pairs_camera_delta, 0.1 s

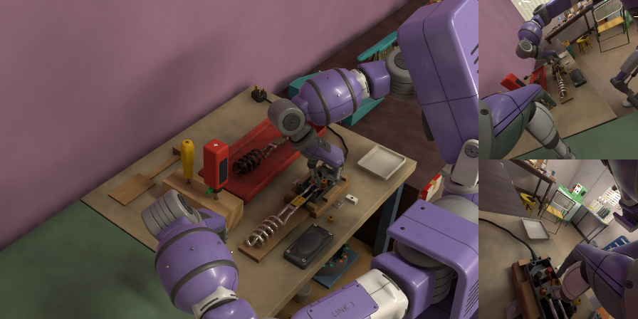R 205 50 1541, -2 77 63, 100 4 -2, 8, tips 15 33 124, 15 68 126, 6 44 74, -10 41 65. L -58 190 1240, -3 76 65, -49 55 -67, 66, tips 15 8 124, 16 -102 125, 6 -43 74, -10 -40 66. Base. Camera 1926, 2 -77 -64

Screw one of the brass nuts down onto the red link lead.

R: position x=+0 y=+0 z=+2 rotation rx=+0.1 ry=+7.9 rz=+7.3 grip=-3 thumb thumb_x=+0 thumb_y=+2 thumb_z=+0 index index_x=+0 index_y=-3 index_z=-1 middle middle_x=+0 middle_y=+0 middle_z=+0 ring ring_x=+0 ring_y=+0 ring_z=-1 | L: position x=+0 y=+0 z=+0 rotation rx=-0.1 ry=+0.0 rz=+0.0 grip=-1 thumb thumb_x=+0 thumb_y=+0 thumb_z=+0 index index_x=+0 index_y=+0 index_z=+0 middle middle_x=+0 middle_y=+0 middle_z=+0 ring ring_x=+0 ring_y=+0 ring_z=+0 | base forward=+0 left=+0 turn_left=+0.0
